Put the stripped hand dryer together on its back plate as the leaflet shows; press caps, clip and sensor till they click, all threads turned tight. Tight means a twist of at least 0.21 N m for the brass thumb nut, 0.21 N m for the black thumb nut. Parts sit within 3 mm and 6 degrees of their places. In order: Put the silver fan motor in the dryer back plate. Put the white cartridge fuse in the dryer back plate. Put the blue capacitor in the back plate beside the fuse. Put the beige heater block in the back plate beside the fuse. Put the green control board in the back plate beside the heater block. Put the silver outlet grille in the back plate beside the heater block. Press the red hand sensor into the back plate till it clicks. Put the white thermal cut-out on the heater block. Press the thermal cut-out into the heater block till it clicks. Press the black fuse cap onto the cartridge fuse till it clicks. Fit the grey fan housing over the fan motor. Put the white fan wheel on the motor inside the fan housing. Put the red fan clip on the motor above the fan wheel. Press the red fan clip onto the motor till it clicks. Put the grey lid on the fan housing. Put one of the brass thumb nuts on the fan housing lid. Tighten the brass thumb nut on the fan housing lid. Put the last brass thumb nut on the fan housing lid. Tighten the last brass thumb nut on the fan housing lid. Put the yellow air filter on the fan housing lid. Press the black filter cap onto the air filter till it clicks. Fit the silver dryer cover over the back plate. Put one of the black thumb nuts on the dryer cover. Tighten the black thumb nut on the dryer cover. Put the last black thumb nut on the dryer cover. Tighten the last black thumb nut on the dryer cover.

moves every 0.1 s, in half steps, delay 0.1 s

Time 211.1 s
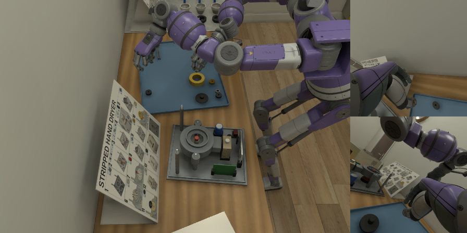C551 R524723500457582462439443446012t515533624i523560626m506560626r490541566e580697605 L470704488500600500574500567040t515480624i524426625m506426626r490460566e544672456

B506472426
B506471424
B506472427
B506475433
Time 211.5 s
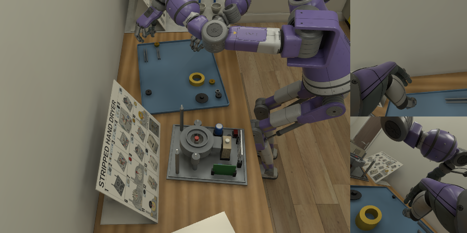C551 R524723535450582471429443459012t515533624i523560626m506560626r490541566e600697627 L469704535500600500586500551040t515480624i524426625m506426626r490460566e535672488

B505479444
B504484455
B502490472
hold
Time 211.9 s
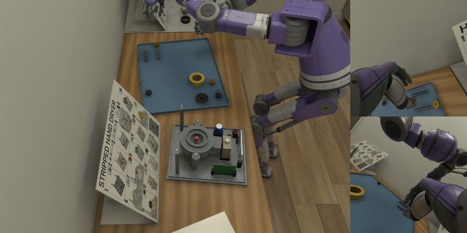C551 R530723565446582480423443471012t515533624i523560626m506560626r490541566e620697642 L476704573500600500593500536040t515480624i524426625m506426626r490460566e533672515

hold
hold
hold
hold
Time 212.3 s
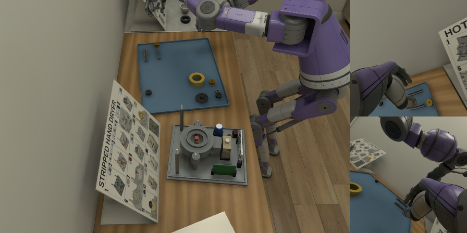C551 R531723567446582481423443473012t515533624i523560626m506560626r490541566e623697643 L477704576500600500594500534040t515480624i524426625m506426626r490460566e533672518

hold
hold
L500504500
L500524500
L498550501
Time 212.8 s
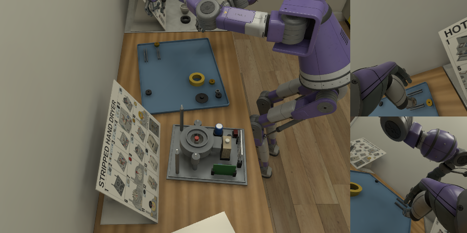C551 R531723567446582481423443473012t515533624i523560626m506560626r490541566e623697643 L477704577500600500594500534040t515480624i524426625m506426626r490460566e533672518

L494582499
L493604500
L496618500500502500500
L497612502
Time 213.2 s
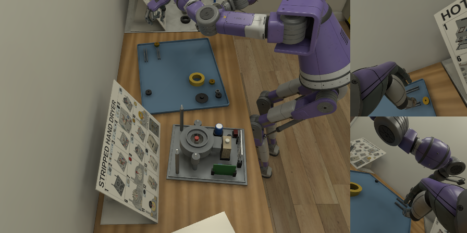C551 R531723567446582481423443473012t515533624i523560626m506560626r490541566e623697643 L476719577500600500594500534040t515480624i524426625m506426626r490460566e534680518

L497586499
L497562499e507520503
L500534500
L500512500
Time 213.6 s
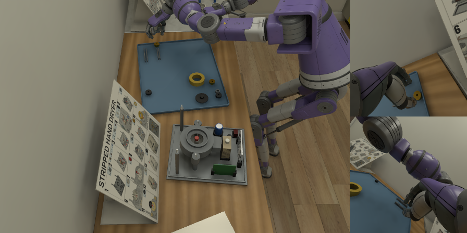C551 R531723567446582481423443473012t515533624i523560626m506560626r490541566e623697643 L476738577500600500594500533040t515480624i524426625m506426626r490460566e536688518

L500500500
hold
hold
L499514498
L498530497
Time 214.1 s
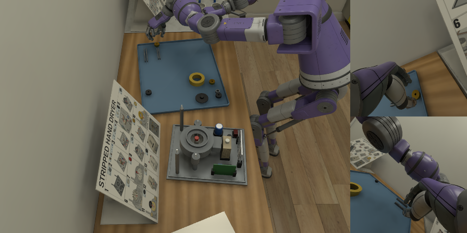C551 R531723567446582481423443473012t515533624i523560626m506560626r490541566e623697643 L476739577500600500594500533040t515480624i524426625m506426626r490460566e536689518

L500540496
L499538498
L500536500
L500532500
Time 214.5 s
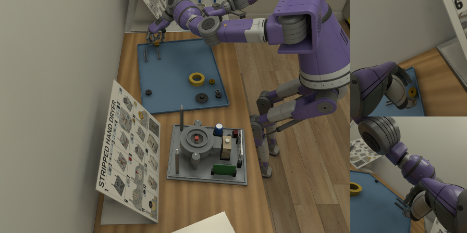C551 R531723567446582481423443473012t515533624i523560626m506560626r490541566e623697643 L476747576500600500594500533040t515480624i524426625m506426626r490460566e537692519

L499518498500500500500
hold
hold
Lt500496500i500502500m500504500
Lt500491500i500508500m500509500
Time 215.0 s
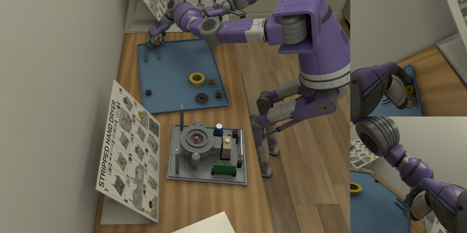C551 R531723567446582481423443473012t515533624i523560626m506560626r490541566e623697643 L476750576500600500594500533039t515480624i524426625m506426626r490460566e539693519

Lt500488500i500511500m500511500
Lt500495500i500510500m500506499
Lt500501500i500505500
Lt501497499i500500499m500503499
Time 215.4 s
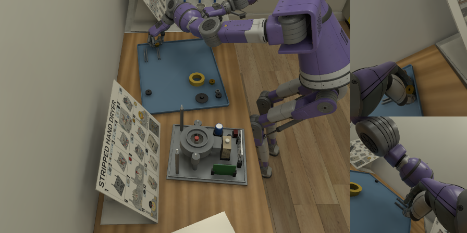C551 R531723567446582481423443473012t515533624i523560626m506560626r490541566e623697643 L475750576500600500594500533023t515473625i524436626m506435626r490460566e538693519

Lt501491498i500500499m500504499r500500498
Lt501489497i499501499r500500497
Lt501491498i499503500r500500497
Lt500493498i499504499m500504498r500500497
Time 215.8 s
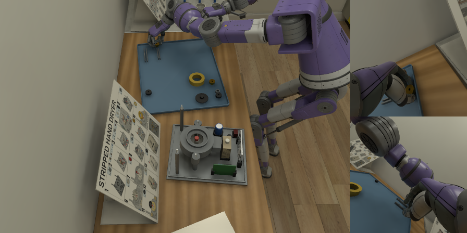C551 R531723567446582481423443473012t515533624i523560626m506560626r490541566e623697643 L476750576500600500594500533021t515471624i524434625m506436626r490460564e538693519

Lm500505498r500500497
Lr500500497
hold
L500496500r500499497
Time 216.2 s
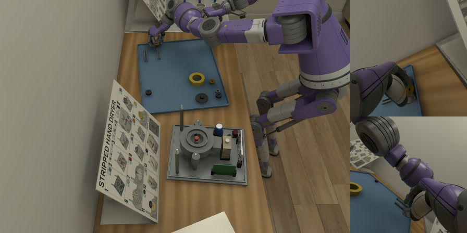C551 R531723567446582481423443473012t515533624i523560626m506560626r490541566e623697643 L476750576500600500594500533021t515472624i523435625m507436625r490460560e538693519

L500476500
L503450498500502500500
L516424480500510500500m500504499r500499498
L532406461500518500500e462478410
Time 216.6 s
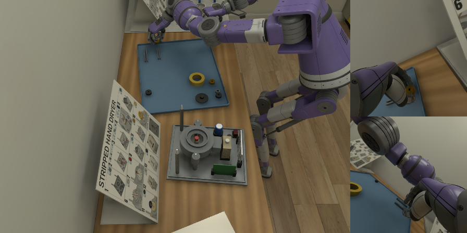C551 R531723567446582481423443473012t515533624i523560626m506560626r490541566e623697643 L476744576500600500595500532021t515472624i523435625m507436625r490459558e537692518

L544398442498526501500t500491498r500499499
L551398435498532501500t500490498i500504499m499505498
L557406429500534500500t500489497
L562414425499536498500
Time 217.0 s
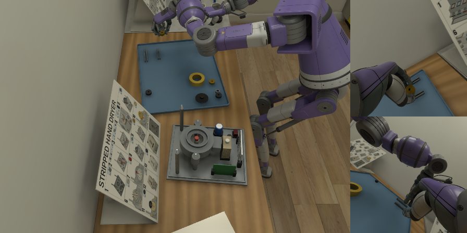C551 R531723567446582481423443473012t515533624i523560626m506560626r490541566e623697643 L485724564498600500599502513021t515471624i524435625m506436625r490457556e530688498

L565432419497540499500i499505499r500499499e499476387
L568448417498542501500e509476383
L558466428498534501500
L542478447499526498500
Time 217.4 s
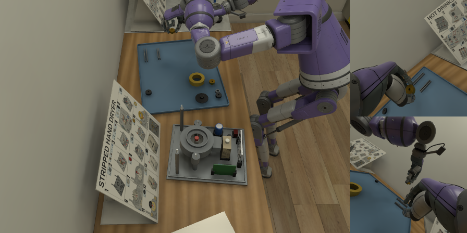C551 R531723567446582481423443473012t515533624i523560626m506560626r490541566e623697643 L498711548496600501599504487020t515471624i524435625m506436625r490456555e530683474

L522488472
L508496490499506498500
Lt499492498i500504499
L500500500499500498500t499494499m500504499
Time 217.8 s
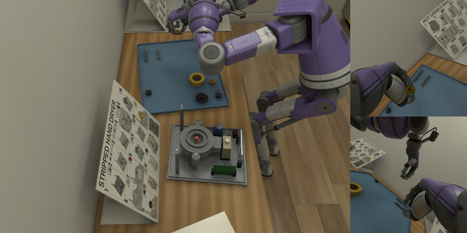C551 R531723567446582481423443473012t515533624i523560626m506560626r490541566e623697643 L502708543496600500597504478020t515471624i524435625m506436625r490456555e532682464

Lr500500501
Li499503499
Lt500492498 B500501501
B497505507
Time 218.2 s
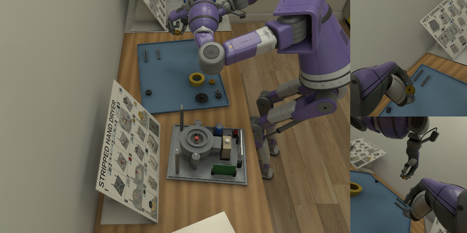C551 R531723567446582481423443473012t515533624i523560626m506560626r490541566e623697643 L502708543497600500597503478021t514472624i524436625m506436626r490456556e532682465

B491512519
B485520533
B480527543
B477530548
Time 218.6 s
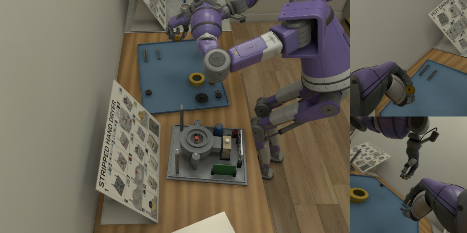C551 R530723553447582477425443468012t515533624i523560626m506560626r490541566e618697636 L503708527497600500599503484021t514471624i523435625m506436626r490456556e536682454

B476531549
B479528545
B483522536
B490514524
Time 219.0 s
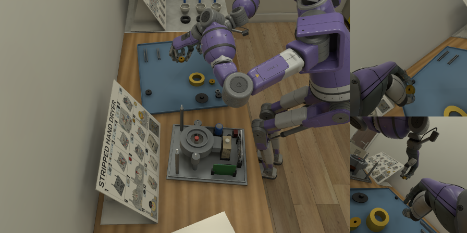C551 R531723523451582471429443458012t515533624i523560626m506560626r490541566e606697617 L507708493497600500600503497021t514471624i523435625m506436626r490456556e550682425

B495507511
B498505508
B496511515
B492520527
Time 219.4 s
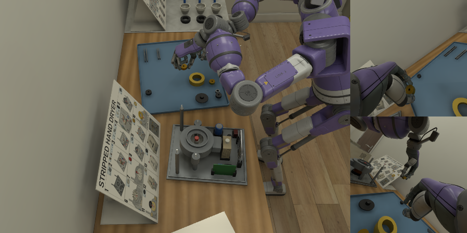C551 R531723515452582469431443455012t515533624i523560626m506560626r490541566e603697610 L508708484497600499600503501021t514471624i523435625m506436626r490456556e556682416

B489527535
B487532541
B486533544
B486532543
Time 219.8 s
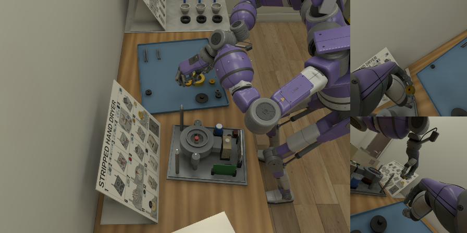C551 R532723491455582464436443449012t515533624i523560626m506560626r490541566e595697595 L513708458497600499599503511021t514471624i523435625m506436626r490456556e565682397

B488528538
B491522530
B494514520
B497506509
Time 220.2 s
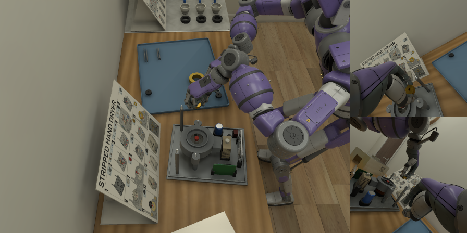C551 R536723467459582460442443442012t515533624i523560626m506560626r490541566e587697576 L520708432497600499598503521021t514471624i523435625m506436626r490456556e580682376

hold
hold
hold
hold
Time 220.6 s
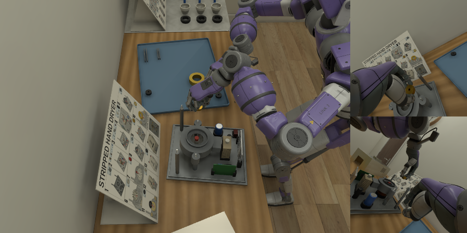C551 R536723466460582460442443442012t515533624i523560626m506560626r490541566e586697573 L521708431497600499597503522021t514471624i523435625m506436626r490456556e582682373

hold
hold
hold
L501516497
L502534496500498500500
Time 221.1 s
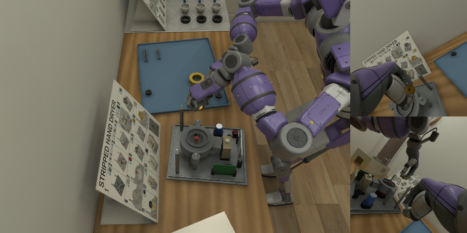C551 R536723466460582460442443442012t515533624i523560626m506560626r490541566e586697573 L521708431497600499597503522021t514471624i523435625m506436626r490456556e582682373

L503552493t501493498r500501500
L503558493500498500500
L502556496
L502542499
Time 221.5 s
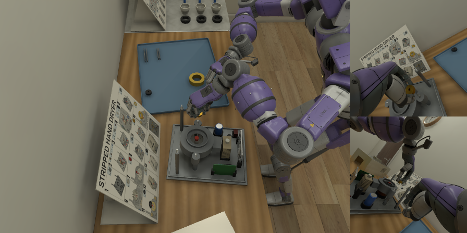C551 R536723466460582460442443442012t515533624i523560626m506560626r490541566e586697573 L521718430498600499597503523021t514471624i523435625m506436626r490457556e584686372

L500524500
hold
hold
L500500500
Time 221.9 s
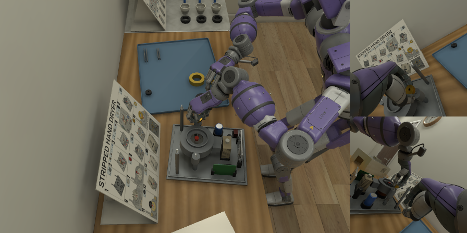C551 R536723466460582460442443442012t515533624i523560626m506560626r490541566e586697573 L521723430498600499597503524021t515471624i523435625m506436626r490457556e586689372

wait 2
L499502503499498503500
L499506506498498504500
L499508506497500502500
L499508503
L498508501498500501500
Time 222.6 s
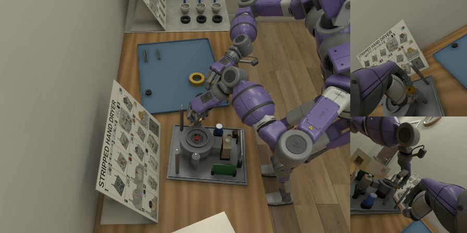C551 R536723466460582460442443442012t515533624i523560626m506560626r490541566e586697573 L521724430496600497597505524021t515471624i523435625m506436626r490457556e585690373

L500508500
L500506500
L500506500
hold
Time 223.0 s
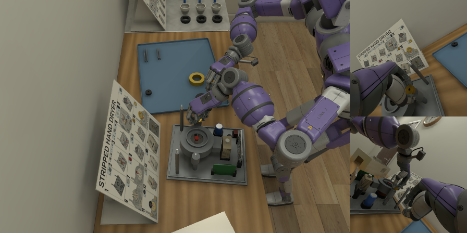C551 R536723466460582460442443442012t515533624i523560626m506560626r490541566e586697573 L521726430495600497597505524021t515471624i523435625m506436626r490457556e585690373

L500502500
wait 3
L500500500
L500502500
hold
hold
L500502500500524500500t500491498i499505499m500505498
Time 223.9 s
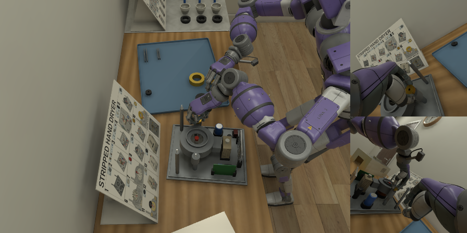C551 R536723466460582460442443442012t515533624i523560626m506560626r490541566e586697573 L521727431495600497597505524021t515471624i523435625m506436626r490457556e585691373

L500502500500552500500t500484496i499509498m500508497r500500501e531480464
L501502497500582500500t501477492i499512496m500511495
L501502497500602500500t502473490i498514495m500513494r500499500
L499500498502596499500t503472489i498515495m500514494
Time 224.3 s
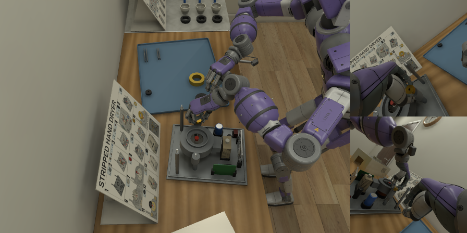C551 R536723466460582460442443442012t515533624i523560626m506560626r490541566e586697573 L521727430495600498600505492019t514470624i524436625m506437625r490457557e591687367

L500500500503574501500t503473490i498514495r500500499
L500500500503544501500t502474490m499513494
L500500500501518502500t502475491i498513496m499512495
Lt502479493i498511497m499511496
